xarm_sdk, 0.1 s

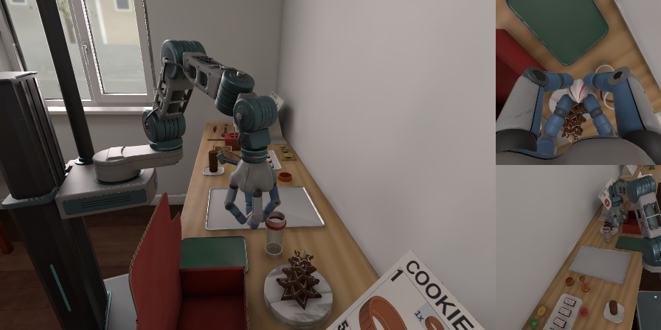R 392 -403 158, 0 0 -100, 98 -19 0, 28, tips 0 -23 157, 24 0 157, 0 24 157, -24 0 157. Base. Camera 190 -887 540, 33 85 -42, 93 -35 2
arm.set_servo_cartesian([391.9, -403.3, 157.8, -179.8, 0.1, 79.3])
arm.set_gripper_position(148)
arm.move_thumb(0.0, -23.1, 157.3)
arm.move_index(23.6, 0.0, 157.4)
arm.move_middle(0.0, 23.8, 157.4)
arm.move_ring(-23.9, 0.0, 157.0)
base.move(0.0, 0.0, 0.0)

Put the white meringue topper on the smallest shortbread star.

arm.set_servo_cartesian([423.0, -444.8, 169.7, -180.1, 0.0, 79.4])
arm.set_gripper_position(69)
arm.move_thumb(0.0, -20.0, 156.0)
arm.move_index(19.6, 0.0, 155.7)
arm.move_middle(0.0, 19.0, 155.9)
arm.move_ring(-20.0, 0.0, 155.4)
